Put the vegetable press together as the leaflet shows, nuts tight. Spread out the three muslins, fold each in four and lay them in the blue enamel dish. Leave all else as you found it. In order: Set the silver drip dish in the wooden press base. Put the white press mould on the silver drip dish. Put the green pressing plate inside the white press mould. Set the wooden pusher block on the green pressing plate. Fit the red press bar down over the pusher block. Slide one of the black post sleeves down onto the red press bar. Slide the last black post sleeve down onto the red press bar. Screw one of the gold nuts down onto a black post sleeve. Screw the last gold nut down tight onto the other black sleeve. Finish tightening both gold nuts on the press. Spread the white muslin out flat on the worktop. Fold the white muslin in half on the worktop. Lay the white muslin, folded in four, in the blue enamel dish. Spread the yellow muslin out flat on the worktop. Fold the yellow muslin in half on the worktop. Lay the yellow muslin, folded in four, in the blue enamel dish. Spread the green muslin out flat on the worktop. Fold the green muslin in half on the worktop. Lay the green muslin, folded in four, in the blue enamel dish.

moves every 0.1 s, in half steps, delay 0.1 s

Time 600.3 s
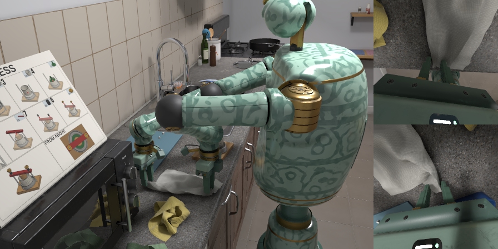C523 R458674530500600500451500413028e518606571 L514676518500600500547500589024e489581464

R525464541500496500504 L509474512500504500505
R532474550500494500500 L513478519500506500500
R533488555499494498500e507496581 L519486524
R535502555499494498500 L521496525500502500500
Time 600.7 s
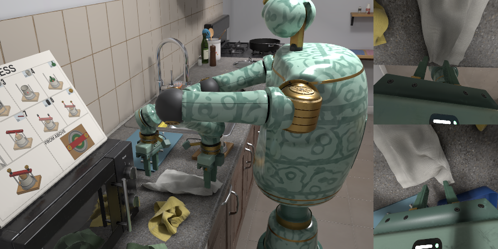C523 R463668538499600500454499411038e517606587 L516671521500600501549500587037e489578466

R535508555500494500503 L520504528500502500503
R537516554499494498500 L520510528500502500500
R532520552499494498500 L519510526
R527522540 L516510521502502499500
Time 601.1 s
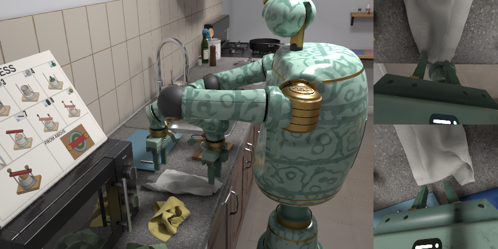C523 R471670552499600500458499409041e522608606 L520672527500600500550500586040e490579475

R520518528502496499500 L510508516
R510510514 L506504507
hold
L502500499
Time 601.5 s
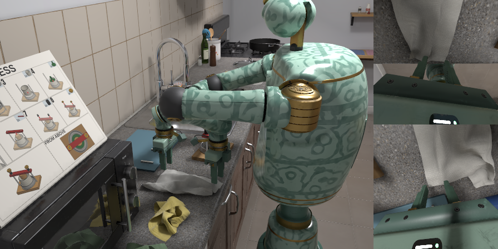C523 R474673557499600500460500408041e524609609 L522674530500600501551499586040e490581477

hold
hold
R500504500500502500500 L500504500
R499510498 L500512500
R501518498498504499500 L500520500
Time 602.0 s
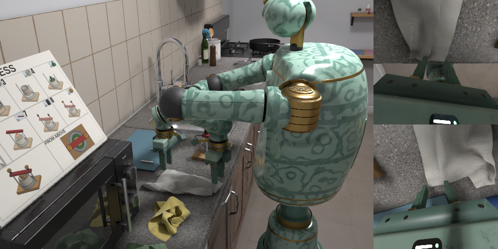C523 R474674557499600500460500409041e524609609 L522674530500600501551499586040e490581477

R501522498 L502522499498500501500
R501520498500504500500 L502520501
R499514498 L501514502
R499506498500502500500 L500508500
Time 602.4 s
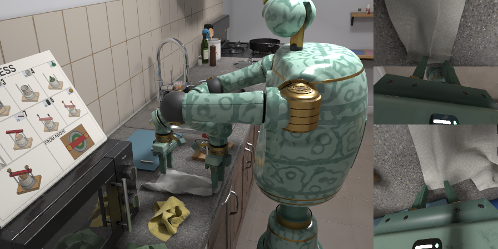C523 R474678556500600499457500410041e525612608 L522679530500600500551500586040e490584479

hold
hold
hold
R502502499 L502500499
R500504500 L500504500
